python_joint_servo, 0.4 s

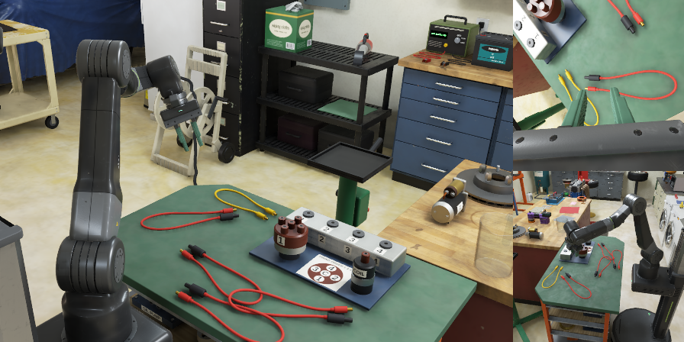R joints -36 36 67 -21 87 -14, 565 197 262, 8 -39 -92, -79 53 -30, 33. Torso joints 521. Base. Camera -503 -879 904, 71 56 -43, 63 -78 2
arm.servo_j([-0.634, 0.635, 1.169, -0.370, 1.519, -0.248])
arm.gripper.move(0.033)
torso.move(0.521)
base.move(0.000, 0.000, 0.000)

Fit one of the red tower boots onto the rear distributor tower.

arm.servo_j([-0.668, 0.707, 1.307, -0.567, 1.336, -0.461])
arm.gripper.move(0.030)
